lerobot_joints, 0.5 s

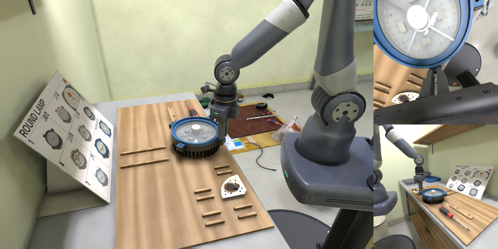R joints -2 21 113 0 46 -155, 383 13 89, 0 0 -100, -39 -92 0, 8. Torso joints 501. Camera 384 696 545, 15 -84 -52, -99 -16 -2
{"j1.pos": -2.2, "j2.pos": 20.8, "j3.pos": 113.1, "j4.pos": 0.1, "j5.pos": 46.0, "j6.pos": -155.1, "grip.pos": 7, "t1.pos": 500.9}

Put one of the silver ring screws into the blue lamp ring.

{"j1.pos": -2.1, "j2.pos": 21.8, "j3.pos": 113.3, "j4.pos": 0.1, "j5.pos": 44.8, "j6.pos": -155.1, "grip.pos": 0, "t1.pos": 500.9}
